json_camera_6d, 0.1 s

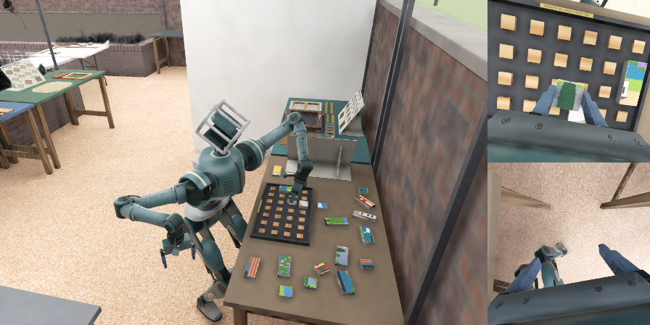R -273 416 1412, 1 86 51, -92 20 -32, 110. L 266 191 1813, -22 80 56, 29 -49 82, 49. Base. Camera 1983, -1 -86 -50
{"right": {"position": [-0.273, 0.416, 1.412], "rotation": [0.380, 0.470, -0.796, -0.925, 0.202, -0.322], "gripper": 0.110}, "left": {"position": [0.266, 0.191, 1.813], "rotation": [-0.932, -0.340, 0.127, 0.292, -0.491, 0.821], "gripper": 0.049}, "base": [0.000, 0.000, 0.000]}

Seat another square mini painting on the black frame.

{"right": {"position": [-0.273, 0.415, 1.412], "rotation": [0.380, 0.471, -0.796, -0.925, 0.203, -0.321], "gripper": 0.110}, "left": {"position": [0.260, 0.219, 1.805], "rotation": [-0.947, -0.313, 0.072, 0.226, -0.492, 0.841], "gripper": 0.041}, "base": [0.000, 0.000, 0.000]}
